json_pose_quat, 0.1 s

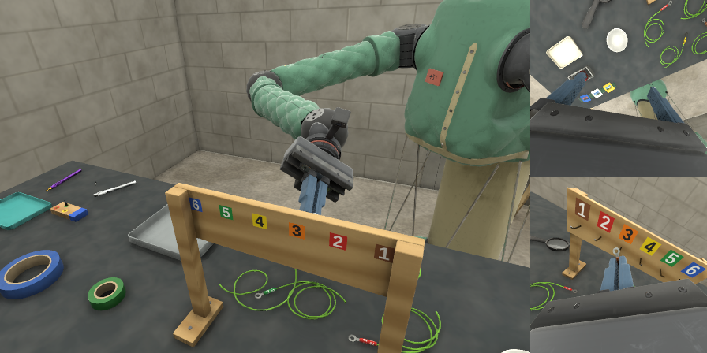R 810 370 207, 58 78 -21, 72 -38 57, 4. L 563 587 312, 0 0 -100, 0 -100 0, 110. Camera 1001 707 477, -31 -82 -48, -92 38 -6
{"right": {"position": [0.810, 0.370, 0.207], "rotation": [0.095, -0.554, -0.547, -0.621], "gripper": 0.004}, "left": {"position": [0.563, 0.587, 0.312], "rotation": [0.001, 1.000, -0.001, -0.001], "gripper": 0.110}}

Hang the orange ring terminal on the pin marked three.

{"right": {"position": [0.814, 0.371, 0.205], "gripper": 0.000}, "left": {"rotation": [0.000, 1.000, -0.001, 0.000]}}
